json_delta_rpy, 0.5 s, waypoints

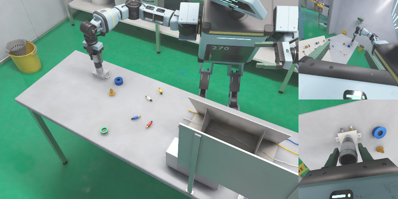R 233 -772 130, 0 0 -100, 32 95 0, 59. L 430 70 381, -1 -100 -7, -99 0 14, 110. Camera 1354 -200 1073, -66 -16 -74, -17 98 -6

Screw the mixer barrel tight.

{"right": {"position": {"x": 0.2, "y": -0.1, "z": -0.2}, "rotation": {"roll": 0.0, "pitch": -0.2, "yaw": 36.4}}, "left": {"position": {"x": -0.1, "y": 0.0, "z": 0.4}}}
